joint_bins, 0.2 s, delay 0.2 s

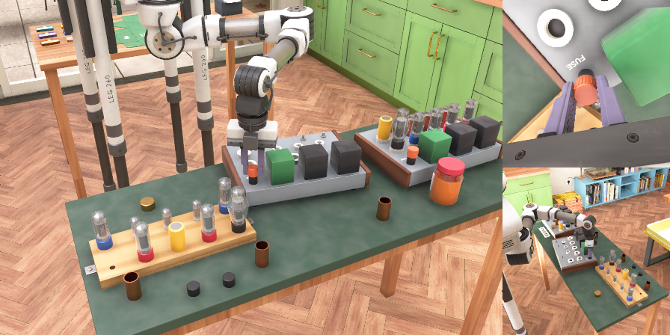R joints -63 95 91 120 87 87 162, 662 25 94, 0 0 -100, 62 79 0, 24. Torso joints 626. Base. Camera 1504 -473 729, -73 42 -54, 51 86 -1

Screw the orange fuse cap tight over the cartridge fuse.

128 128 128 128 128 128 128 91 128 128 128 128
